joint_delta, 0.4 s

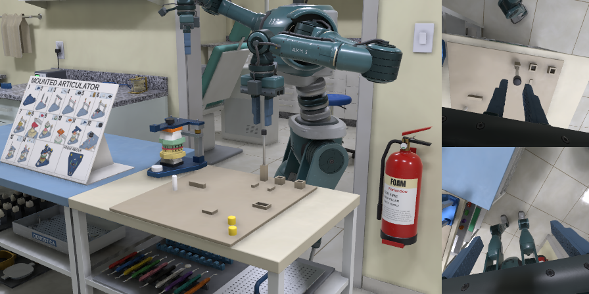R joints 116 37 -92 106 -66 97 -109, 397 -124 1191, 0 0 -100, 0 -100 0, 110. L joints 109 115 -102 143 92 -99 -105, 208 386 1038, -2 -3 -100, -72 69 -1, 26. Torso joints 464. Base. Camera 416 1707 1332, -7 -96 -26, -100 8 -2

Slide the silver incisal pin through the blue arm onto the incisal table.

R500500500501500500501500 L495510497502493503496500
